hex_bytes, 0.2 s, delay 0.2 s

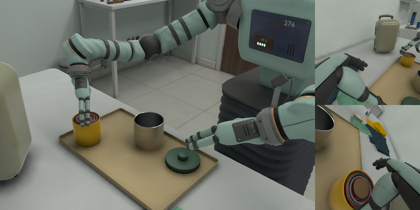R -206 471 773, -1 100 1, 19 1 -98, 81, tips 13 -27 93, 18 108 92, 4 108 93. L 120 346 486, -25 71 66, 93 0 36, 81, tips 13 10 103, 18 -89 104, 3 -90 105. Base. Camera 573, 1 49 87, 100 -3 0

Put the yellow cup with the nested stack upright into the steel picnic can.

7FC80585E8008008000007FE83C8318017AB8417FF7AE836800800800800800800000800800800800800800800800800800800800
